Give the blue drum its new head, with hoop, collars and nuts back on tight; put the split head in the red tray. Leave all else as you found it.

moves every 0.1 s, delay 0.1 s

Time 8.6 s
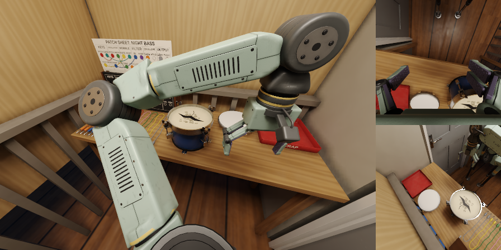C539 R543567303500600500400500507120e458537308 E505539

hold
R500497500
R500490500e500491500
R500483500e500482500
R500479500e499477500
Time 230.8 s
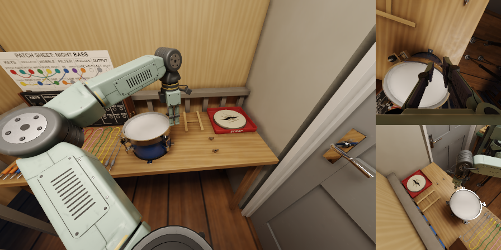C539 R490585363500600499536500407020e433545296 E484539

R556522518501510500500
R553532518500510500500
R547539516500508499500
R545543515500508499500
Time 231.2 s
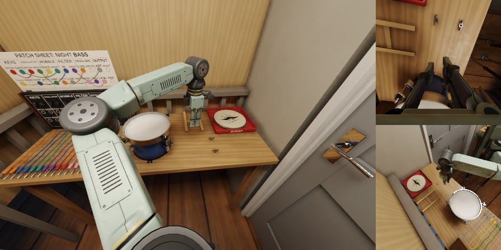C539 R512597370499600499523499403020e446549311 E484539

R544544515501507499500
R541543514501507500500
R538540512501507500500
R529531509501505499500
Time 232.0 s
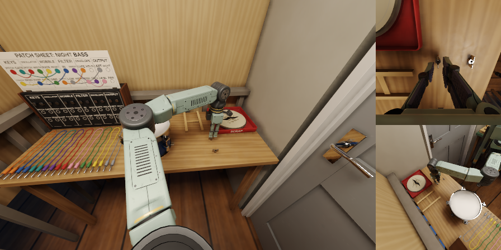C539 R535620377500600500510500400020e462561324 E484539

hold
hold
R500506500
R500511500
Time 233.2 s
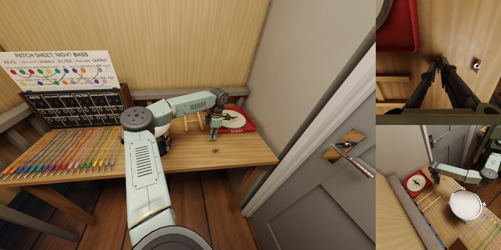C539 R535626377500600500511500401004e462564324 E484539

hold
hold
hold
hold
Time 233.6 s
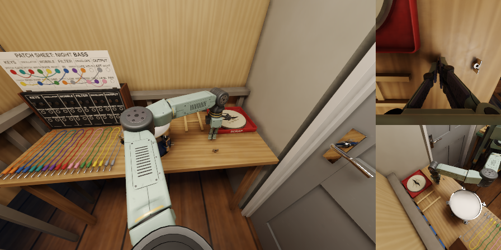C539 R535626377500600500511500401003e462564324 E484539

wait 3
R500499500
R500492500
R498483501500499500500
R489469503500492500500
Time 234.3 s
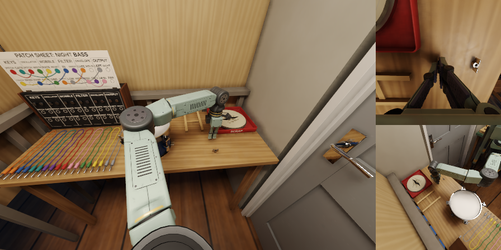C539 R534623377500600500511500401003e462562324 E484539

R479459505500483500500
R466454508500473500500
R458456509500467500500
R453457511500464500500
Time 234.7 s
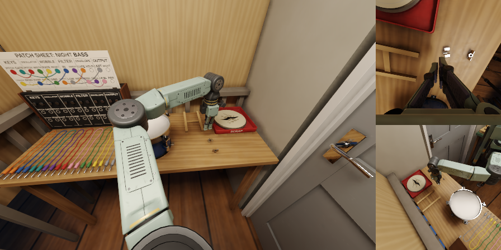C539 R522606380500600500543500410000e456553318 E484539

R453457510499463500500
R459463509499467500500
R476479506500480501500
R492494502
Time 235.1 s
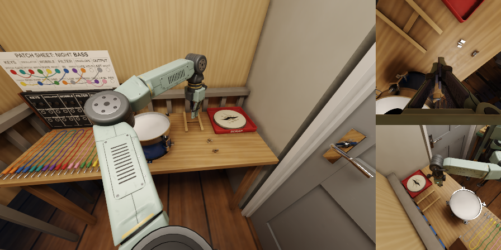C539 R506591384500600500577500437000e452545313 E484539

hold
R501501500500501500540
R503503499500507500540
R507508497500516500540
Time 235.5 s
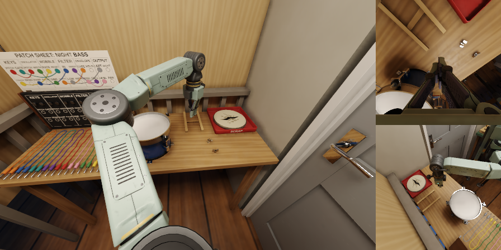C539 R506591384500600500576500435005e452545313 E484539

R514515494500530500540
R519521491500541500534
R522524490500547500500
R522525489500550500500
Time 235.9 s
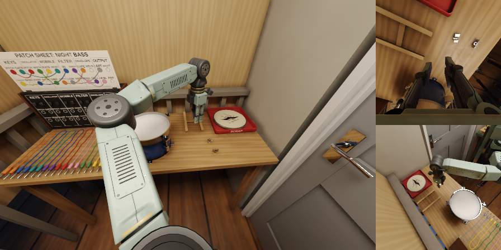C539 R513599380500600500532500405039e452551315 E484539

R523525489500550500500
R523525489500551500500
R523526490500551500500
R523526490499551500500
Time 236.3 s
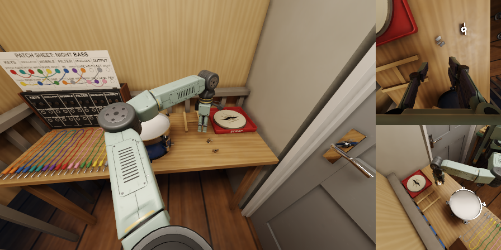C539 R523609376500600500463500407046e453559319 E484539

R523525489499551500500
R521523490500547500500
R515517493500535500500
R510512495500524500500
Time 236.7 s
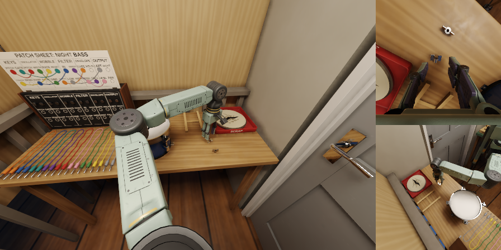C539 R531619372500600500414500448046e456565322 E484539

R505506498500512500500
hold
hold
hold
R500504500
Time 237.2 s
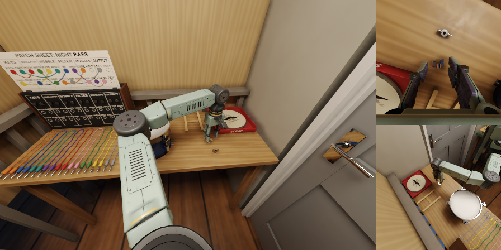C539 R532620372499600500409500458046e457566322 E484539

R501509499500499499500
R501514499
R500516500500498500500
R500515500
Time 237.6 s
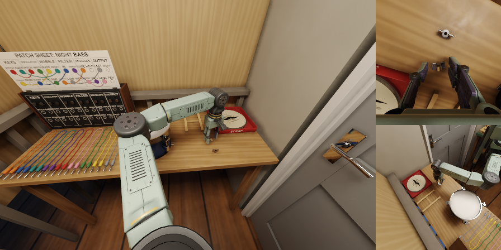C539 R533625372500600500410500456046e457569323 E484539

R501512499500499500483
R501507499
R500503500
hold
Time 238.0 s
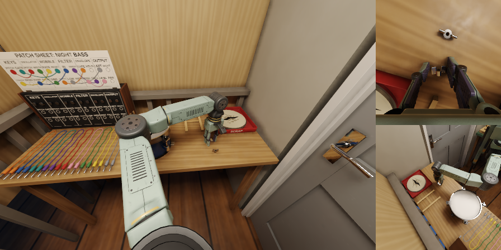C539 R533629371500600500410500455033e456571323 E484539

hold
hold
hold
R500494500
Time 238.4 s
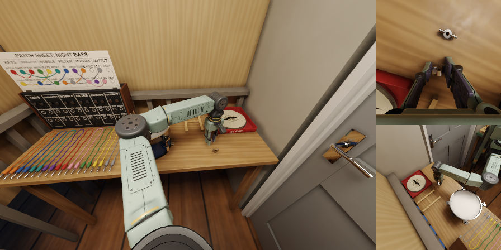C539 R533628372500600500411500455029e457570323 E484539

R499485500500498499500
R498477501504491496500
R495476501508481493500
R492481501513470487500
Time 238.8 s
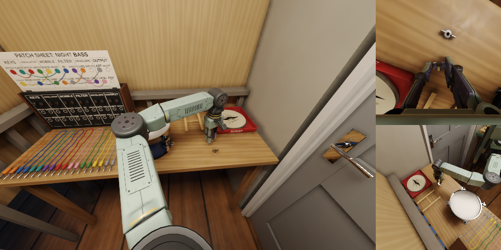C539 R532620372504600506417507444029e453567320 E484539

R491489501514462482500
R490494500514459477500e455515470
R490497500512460474500
R490499501510461470500
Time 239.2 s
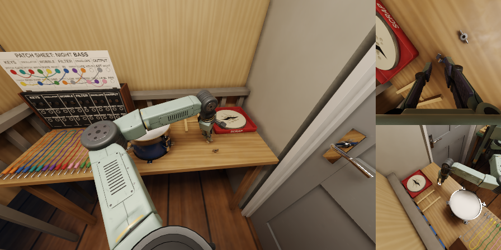C539 R528617372523592533465539415029e435571308 E484539

R490500501508463468500
R490500501506464465500
R490500500504467463500e474563461
R490501500502470461500e484576459
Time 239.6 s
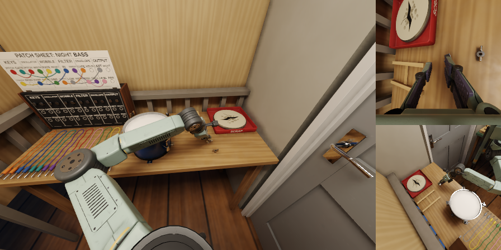C539 R523617372541569560539546420029e422590293 E484539

R490502501501473459500
R490504501500476458500
R491507500500480460500
R493510500500486468500
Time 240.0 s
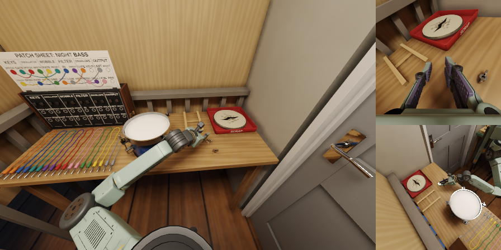C539 R520618372551544574576516438029e424625274 E484539

R495512500499492479500
R498513500499496490500
R500515500
R501514500
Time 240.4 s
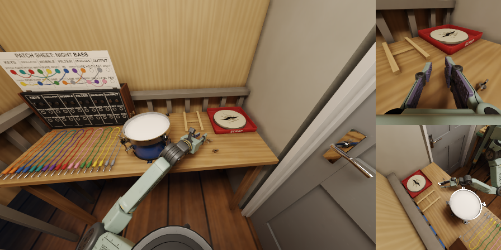C539 R519624372553534578583499444029e430640264 E484539

R500512500
R499508500
hold
hold
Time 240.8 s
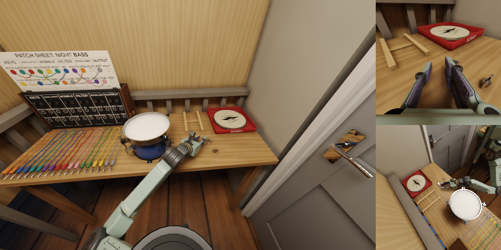C539 R518627372553534578583500444029e431641262 E484539

hold
R500500500500500500517
hold
hold
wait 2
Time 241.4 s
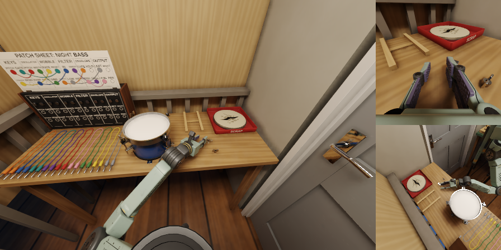C539 R518627372553534578583500444044e431641262 E484539

hold
hold
hold
R501493500500501502500
R502487500500502505500
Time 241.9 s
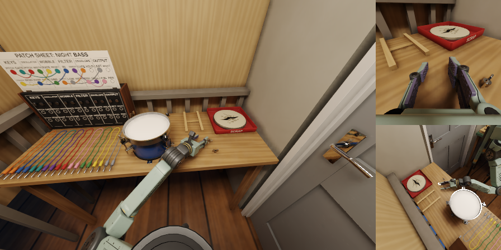C539 R518626372553535578583500444046e430640263 E484539

R504484500501507518500e478458532
R506486500501513530497e472432547
R509488500501518538500e475413555
R509493500500521539500e488413551
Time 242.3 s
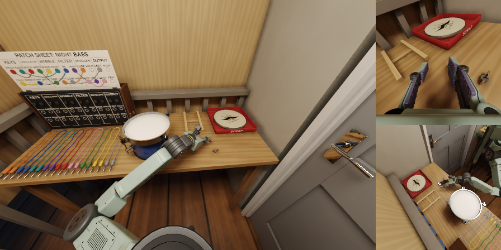C539 R521620372548553570567529432043e421616279 E484539

R509496499499524539500
R509499499498526537500
R509500499497529535500
R509501500495532533500
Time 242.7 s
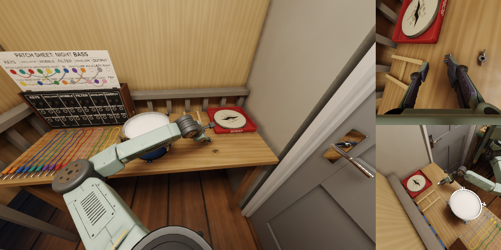C539 R525619372534580550508550414043e424584297 E484539

R508501500493533530500e531457533
R509501499492535529500e534467532
R509501499490536526500
R509501499489537523500
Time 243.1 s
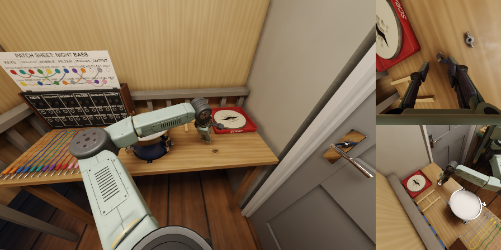C539 R528620372520594528455534418043e438569310 E484539

R509501499487538521500
R508501499486537518500
R507500499488530513500
R504500499492520508500
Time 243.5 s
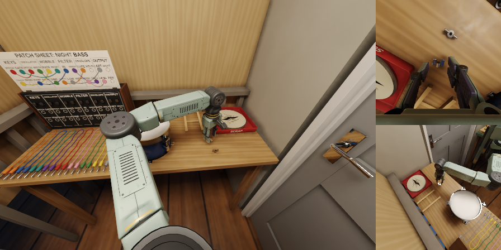C539 R532620371504600504415505447043e453564320 E484539

R502500499496510504500
hold
hold
R500500501500500500500
hold
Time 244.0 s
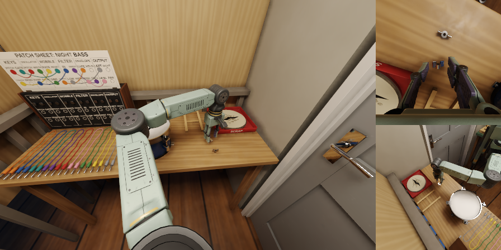C539 R532620371500600500411500455043e457564322 E484539

hold
R500505500
R500510500
R500515500500501500500
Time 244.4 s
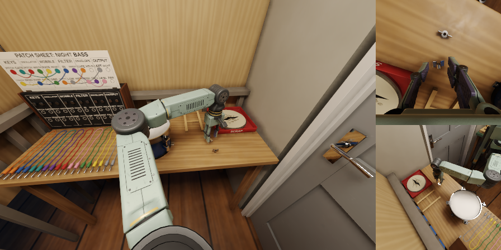C539 R532621371500600500411500455043e457565322 E484539

R500517501
R501515501
R501513500501500500484
R501508500
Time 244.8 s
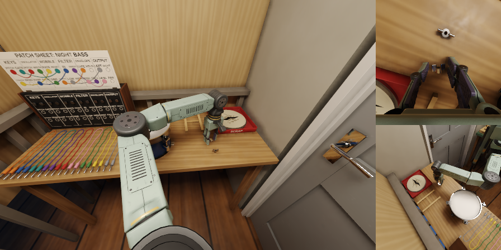C539 R532627372500600500410500456043e457568322 E484539

R500503500500500500500
hold
hold
R500500500
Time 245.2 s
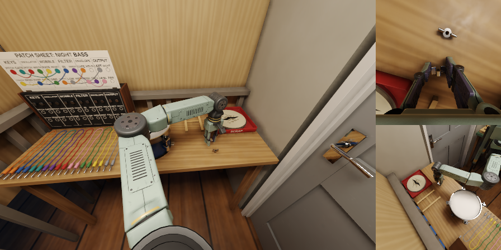C539 R533629372500600500410500456032e457568323 E484539

hold
hold
R500492500
R499483500501499499500
R498476500504491496500
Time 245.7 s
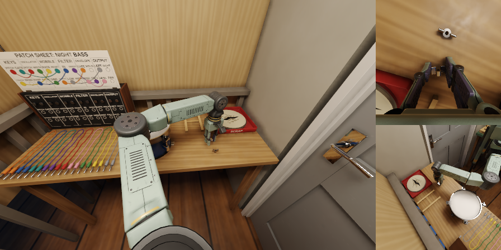C539 R532626372500600500410501456032e456567322 E484539

R495476500508481493500
R493481501512469487500
R491488501514462482500e458506474
R490494501514459477500e455514470
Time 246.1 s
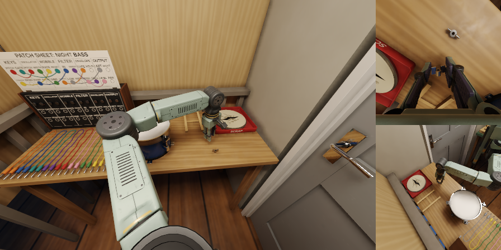C539 R530618372513597518435522427032e444565315 E484539

R490497501512459474500e456521468
R490499501510461470500
R491499501508463468500
R490500500506465466500
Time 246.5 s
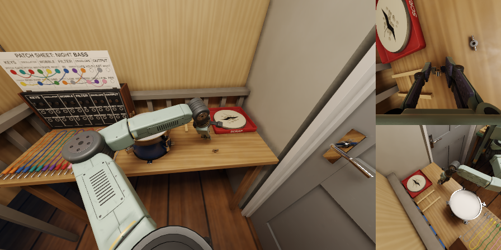C539 R525617372534580549506550414032e427576301 E484539

R490501500504467463500
R490501500503470460500
R490501501501473459500
R490504500500476458500
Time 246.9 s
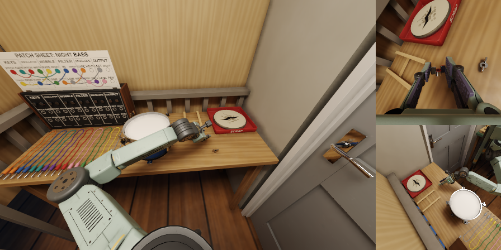C539 R522617372547558567559536427032e419603284 E484539

R491507500499480460500
R493510500499486469500
R496512500499492479500
R498514500500496490500
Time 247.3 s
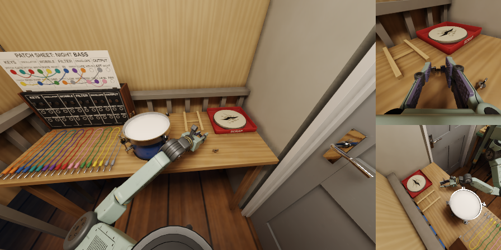C539 R519621372553536577582503443032e426633267 E484539

R499515500
R500514500
R500512500
R500508500
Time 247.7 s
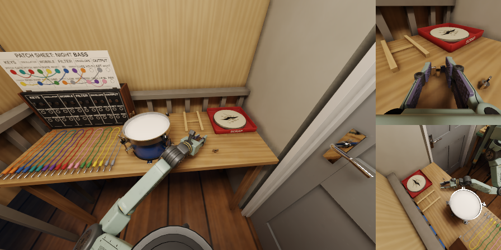C539 R518626372553534578583500444032e428638263 E484539

R500503500
hold
hold
R500500500500500500514
hold
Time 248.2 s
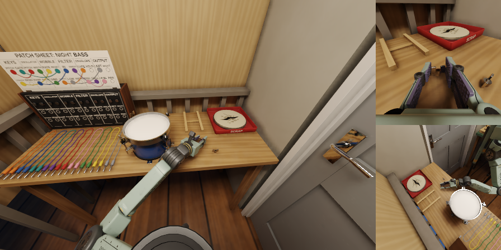C539 R518627372553534578583500444032e429638262 E484539

hold
hold
hold
hold
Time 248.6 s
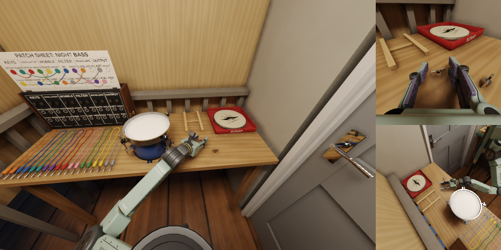C539 R518627372553534578583500444046e429638262 E484539

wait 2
R500493500499501502500
R500487501498502507500
R500486501496506517500
R500489501494510527474
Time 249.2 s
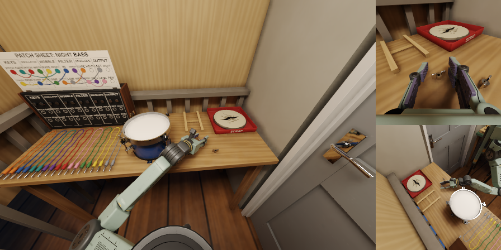C539 R518623372551542575580507441046e424629269 E484539

R501491501492513532500
R501494500491515531500
R501496501490516529500
R500497501489518529500
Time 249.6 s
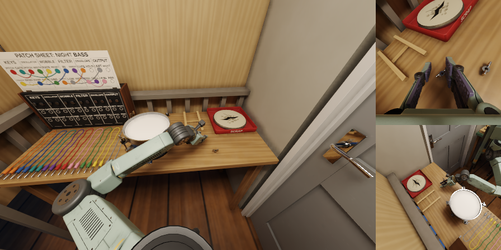C539 R519621373540571558557530424023e420597289 E484539

R500498500488520527500
R500499500487521526500
R500499500486523524500
R501500500485524522500
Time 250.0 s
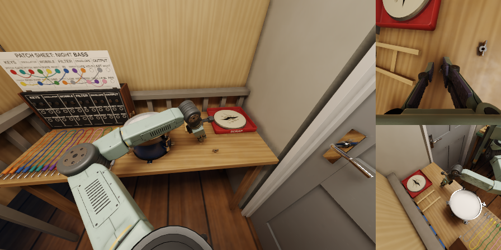C539 R519620373523591533520529406020e429576303 E484539

R500499500484524521500
R500500500483524519500
R500500500485521515500
R500500500488516511500
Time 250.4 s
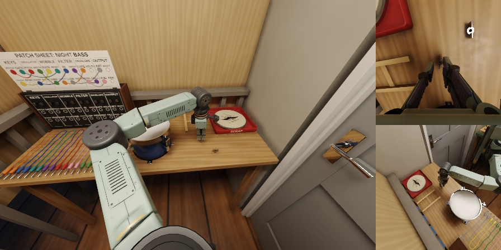C539 R519620373504600504480505402020e444568315 E484539

R500500500493509506500
hold
hold
R500506500500500500500
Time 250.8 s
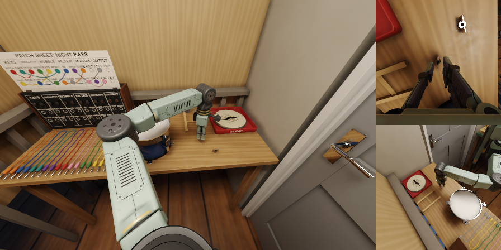C539 R519620373500600500474500403020e448567317 E484539

R500512501500501500500
R500515501
R500514501500501500480
R500509500
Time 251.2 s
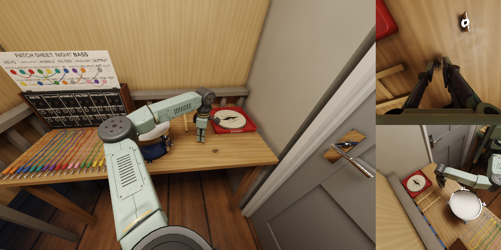C539 R519625373500600500473500404020e448569318 E484539

hold
R500501500
hold
hold
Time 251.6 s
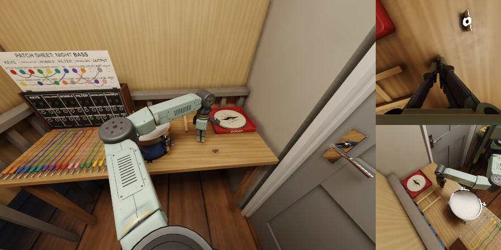C539 R519626373500600500473500404004e448570318 E484539

hold
hold
R500499500
R500492500
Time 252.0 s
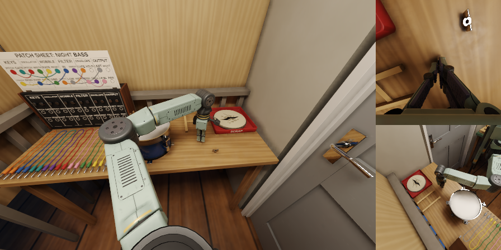C539 R519626373500600500473500404003e448570318 E484539

R499482501500498500500
R493467503500490500500e499487497
R485454506500481500500
R476448509500470500500
